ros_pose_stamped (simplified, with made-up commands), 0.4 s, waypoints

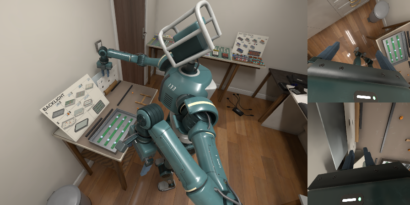R 528 -490 215, 8 -3 -100, -98 20 -9, 28. L 303 330 385, 22 9 -97, 38 -92 0, 110. Base. Camera 297 562 884, -13 -71 -69, -99 13 5
right_pose: {position: {x: 0.5284, y: -0.4901, z: 0.2146}, orientation: {x: -0.630, y: 0.775, z: -0.039, w: 0.022}}
right_gripper: {position: 0.0284}
left_pose: {position: {x: 0.3028, y: 0.3302, z: 0.3855}, orientation: {x: -0.974, y: -0.194, z: -0.117, w: 0.025}}
left_gripper: {position: 0.1100}
base: {forward: 0.0000, left: 0.0000, turn_left: 0.000}

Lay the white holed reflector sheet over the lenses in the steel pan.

right_pose: {position: {x: 0.5262, y: -0.5665, z: 0.2246}, orientation: {x: -0.530, y: 0.846, z: -0.044, w: 0.025}}
left_pose: {position: {x: 0.3028, y: 0.3310, z: 0.3850}, orientation: {x: -0.974, y: -0.194, z: -0.117, w: 0.025}}
